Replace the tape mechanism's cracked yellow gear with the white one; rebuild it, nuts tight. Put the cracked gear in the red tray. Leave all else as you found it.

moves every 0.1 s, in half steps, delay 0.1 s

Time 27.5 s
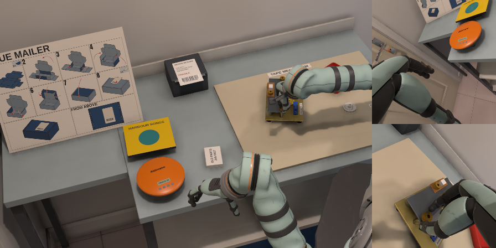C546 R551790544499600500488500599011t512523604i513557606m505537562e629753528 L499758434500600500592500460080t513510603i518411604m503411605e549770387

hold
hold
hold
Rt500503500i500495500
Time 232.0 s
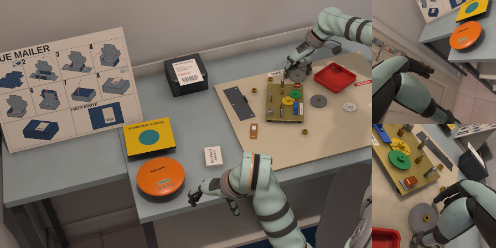C546 R570799591500600500401500484039t513505604i513577605m505537561e632738540 L499758434500600500592500460080t513510603i518411604m503411605e550770387

R501476496t500497500
R501490497t500496500
hold
hold
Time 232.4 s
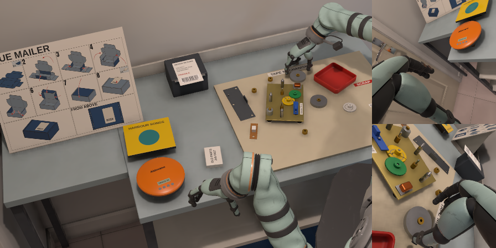C546 R570795591500600500401500484039t513504605i513575605m505537562e634736541 L499758434500600500592500460080t513510603i518411604m503411605e550770387

R499494484500502500500t500502500i500498500
R496490470500506500500t500508500i500492500
R494486451500510500500t500512500i500489500
R491484436500514500500t500511500i500489500
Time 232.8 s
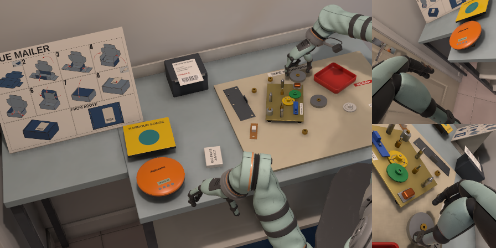C546 R569795587500600500401500487033t513508605i513570605m505537562e638735540 L499758434500600500592500460080t513510603i518411604m503411605e550770387

R489482422501516502500t500510500i500488500
R485480412501516502500t500508500i500488500
R484480408498518501500t500509500i500494500
R486480408498518501500t500503500i500496500
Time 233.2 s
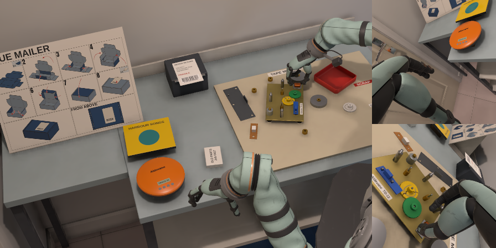C546 R566791570500600501400500499015t513519605i513557606m505537562e649732537 L499758434500600500592500460080t513510603i518411604m503411605e550770387

R487482416498516501500t500503499i501494499
R489484428498514501500t500501500i500497500
R490488446498510501500t500501500
R494490464500508500500t500505499i500495499m500500499
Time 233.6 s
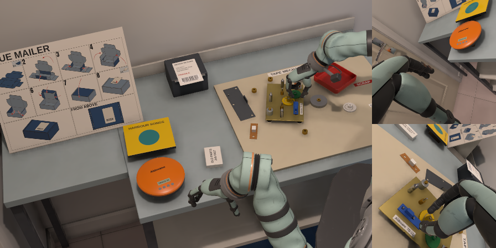C546 R563788553500600501401500511009t513523604i513552605m505537562e655729535 L499758434500600500592500460080t513510603i518411604m503411605e549770387

R498492482500504500500t500501500i500500499m500500501
R500496494t500502500i500501500
Rm500500501
hold
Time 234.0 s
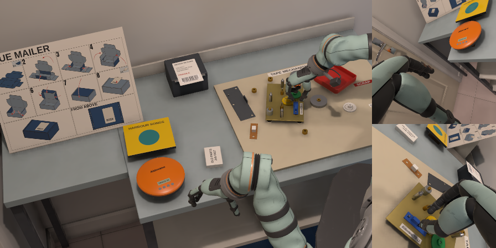C546 R563788550500600500401500514006t513525604i513552605m505537563e656730534 L499758434500600500592500460080t513510603i518411604m503411605e549770388

R501498497
R501508496
R501522496499500503500
R501526497
R501524497e496524489
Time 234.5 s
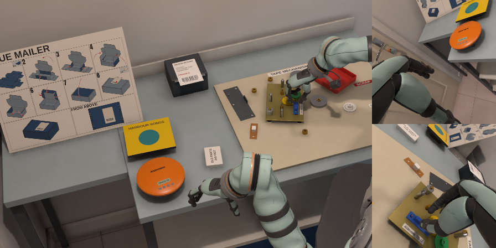C546 R563791549500600500401500514006t513526604i513552605m505537563e656732533 L499758434500600500592500460080t513510603i518411604m503411605e549770387

R501518497
R501512497
hold
hold
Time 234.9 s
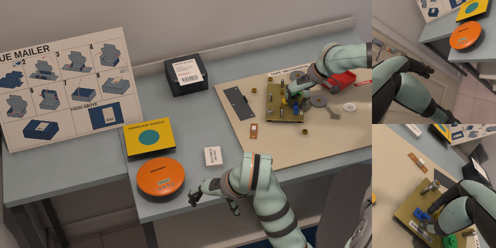C546 R563795549499600500401499514006t513526604i513552605m505537563e655735531 L499758434500600500592500460080t513510603i518411604m503411605e550770388

hold
Rt500505500i501495500
R502498499
Rt500505500i501495500
Rt499504500i500495500
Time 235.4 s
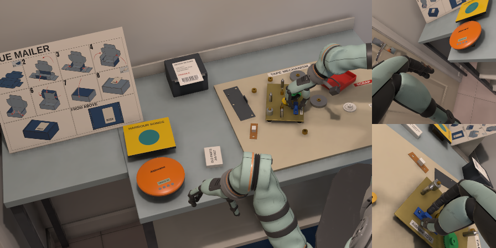C546 R563796549499600500401499514002t513529604i514549606m505537563e655736531 L499758434500600500592500460080t513510603i518411604m503411605e550770388

Rt500504500i500495500
Rt500501499i500498499
Rt501505498i501494497m500500499
Rt501509496i502490495m500500497
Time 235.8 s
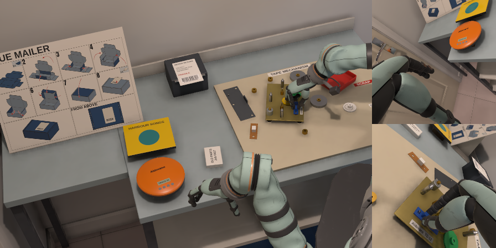C546 R563796549499600500401499514000t513531605i513547606m505537563e655736531 L499758434500600500592500460080t513510603i518411604m503411605e550770388

Rt501511496i502489495
Rm500500497
R501494497m500500497
R501490497
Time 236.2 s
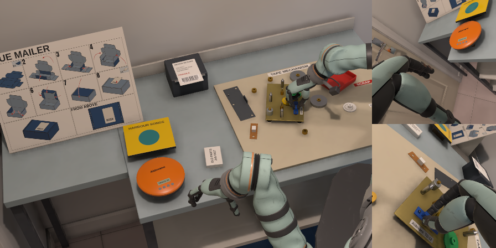C546 R563796550499600500401499514000t513532604i514546605m505537560e655736531 L499758434500600500592500460080t513510603i518411604m503411605e550770388

R501486497m500500497
R499484498
R499486498
R501490497i502489496m500500498
